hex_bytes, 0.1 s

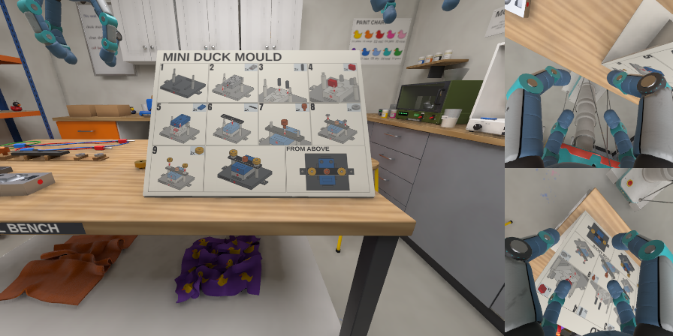R 207 -120 304, 0 100 0, -100 0 0, 75, tips 0 -48 123, 41 0 123, 0 41 123, -41 0 123. L -249 -63 326, -1 100 -1, 26 1 96, 56, tips 0 35 123, 35 0 123, 0 -35 123, -35 0 123. Base. Head 0 20. Camera 171, 0 34 94, 100 0 0

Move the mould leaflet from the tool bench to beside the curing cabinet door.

7567808857C381D8747D28008168007D78008018007D780182980080181F8608447957C58528ED800800800800800800800800800800800800800800800800800
